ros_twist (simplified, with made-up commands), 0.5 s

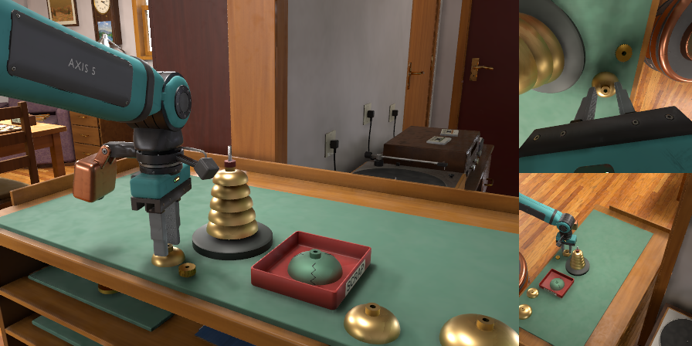R 632 93 40, 0 0 -100, -97 -23 0, 33. Camera 137 -337 341, 85 45 -28, 47 -89 -1

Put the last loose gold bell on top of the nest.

twist: {linear: {x: 0.001, y: 0.001, z: 0.040}, angular: {x: 0.00, y: 0.00, z: 0.00}}
gripper: {position: 0.000}
